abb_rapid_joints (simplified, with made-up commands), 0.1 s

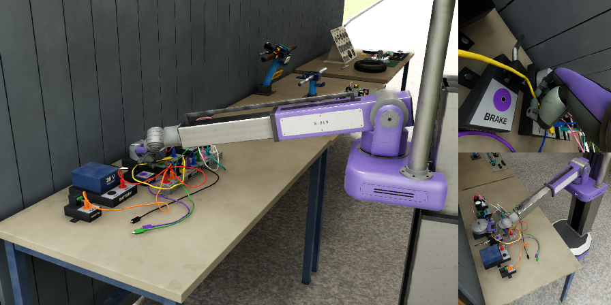R joints -4 78 306 -52 -54 45, 917 -69 42, -4 -45 -89, 89 -41 17, 0, tips 17 38 104, 19 55 103, 6 36 87, -9 31 78, -18 32 70. Torso joints 693. Base. Camera 87 1556 805, 27 -89 -37, -95 -30 1
MoveAbsJ [-4.1,78.0,306.4,-52.2,-54.4,45.4], v10, fine, tool0;
g_MoveTo 0.0;
Set_thumb [17.2,37.6,103.9];
Set_index [19.4,55.2,102.8];
Set_middle [6.4,36.0,87.0];
Set_ring [-8.5,31.4,78.2];
Set_little [-18.1,32.2,70.0];
Set_torso [693.2];
Set_base [0.0,0.0,0.0];

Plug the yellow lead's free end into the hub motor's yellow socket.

g_MoveTo 0.2;
Set_thumb [17.2,40.5,103.9];
Set_index [19.3,52.0,101.8];
Set_middle [6.4,36.1,87.2];
Set_ring [-8.6,31.3,77.4];
Set_little [-17.7,32.5,70.7];
